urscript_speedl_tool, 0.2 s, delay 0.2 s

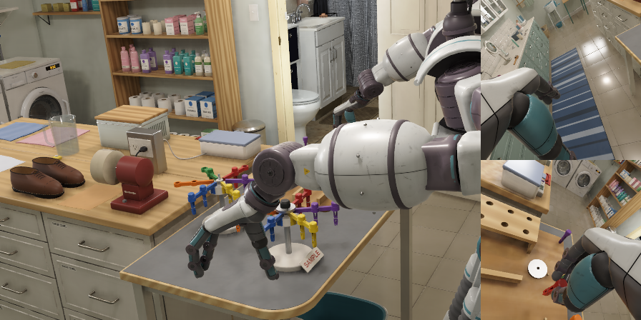R 340 818 2370, 0 100 0, -62 0 78, 11, tips 22 41 153, 34 71 154, 10 74 155. L -67 617 1066, 0 100 0, 94 0 -33, 119, tips 21 14 152, 30 -130 154, 6 -130 154. Base. Camera 952, -3 35 94, 100 9 0

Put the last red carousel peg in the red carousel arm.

speedl(in_tool([0.289, 0.019, -0.082, 0.03, 0.00, -0.13]), a=5) # right
rq_move(255) # right
set_thumb([0.003, 0.012, -0.001]) # right
set_index([0.000, -0.009, 0.000]) # right
set_middle([-0.003, -0.007, -0.002]) # right
speedl(in_tool([0.000, 0.000, 0.000, 0.00, 0.00, 0.00]), a=5) # left
rq_move(0) # left
set_thumb([0.000, 0.000, 0.000]) # left
set_index([0.000, 0.000, 0.000]) # left
set_middle([0.000, 0.000, 0.000]) # left
set_base([0.000, 0.000, 0.00])
